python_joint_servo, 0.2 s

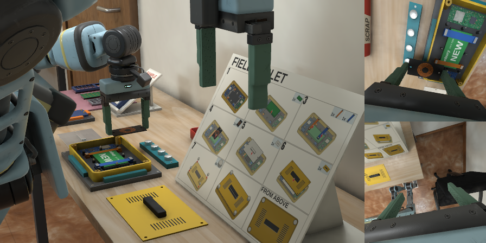R joints 45 132 18 103 138 -103 22, 365 -404 1101, -1 -1 -100, 0 -100 1, 110. L joints 120 61 -75 115 92 -101 -36, 476 306 831, 0 1 -100, -100 0 0, 83. Torso joints 256. Base. Camera 21 -1011 1283, 40 87 -31, 90 -43 -3
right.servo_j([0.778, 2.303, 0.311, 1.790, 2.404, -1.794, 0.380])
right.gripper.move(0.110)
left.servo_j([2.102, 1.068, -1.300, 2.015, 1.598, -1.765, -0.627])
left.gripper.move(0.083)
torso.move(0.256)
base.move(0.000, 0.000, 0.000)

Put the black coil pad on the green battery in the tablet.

right.servo_j([0.780, 2.306, 0.313, 1.785, 2.406, -1.798, 0.378])
left.servo_j([2.133, 1.064, -1.329, 2.183, 1.649, -1.746, -0.447])
left.gripper.move(0.074)
torso.move(0.253)
